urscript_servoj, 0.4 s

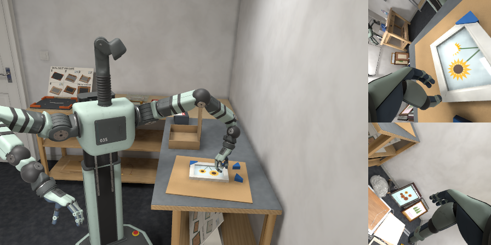R joints 158 61 7 125 11 1 -97, 481 -263 159, 35 -5 -94, 59 78 18, 81, tips 13 -10 103, 18 89 104, 3 90 105, -11 90 102. L joints 126 35 -57 84 -69 -38 -112, 356 513 77, 18 21 -96, 2 98 22, 28, tips 13 -19 104, 20 -60 105, 5 -60 105, -8 -34 56. Torso joints 741. Base. Camera 1278 -326 831, -78 49 -38, 51 86 5
servoj([2.7647, 1.0643, 0.1139, 2.1784, 0.1985, 0.0108, -1.6892]) # right
rq_move(0) # right
set_thumb([0.013, -0.010, 0.103]) # right
set_index([0.018, 0.089, 0.104]) # right
set_middle([0.003, 0.090, 0.105]) # right
set_ring([-0.011, 0.090, 0.102]) # right
servoj([2.1918, 0.6069, -0.9903, 1.4592, -1.1996, -0.6604, -1.9608]) # left
rq_move(167) # left
set_thumb([0.013, -0.019, 0.104]) # left
set_index([0.020, -0.060, 0.105]) # left
set_middle([0.005, -0.060, 0.105]) # left
set_ring([-0.008, -0.034, 0.056]) # left
set_torso([0.741])
set_base([0.000, 0.000, 0.0000])

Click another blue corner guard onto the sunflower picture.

servoj([2.7631, 1.0655, 0.1132, 2.1775, 0.1974, 0.0107, -1.6911]) # right
servoj([2.0875, 0.9396, -0.4879, 0.9274, -0.9598, -1.1924, -1.8652]) # left
rq_move(98) # left
set_thumb([0.013, -0.009, 0.104]) # left
set_index([0.020, -0.071, 0.105]) # left
set_middle([0.005, -0.070, 0.105]) # left
set_base([0.000, 0.000, -0.0002])
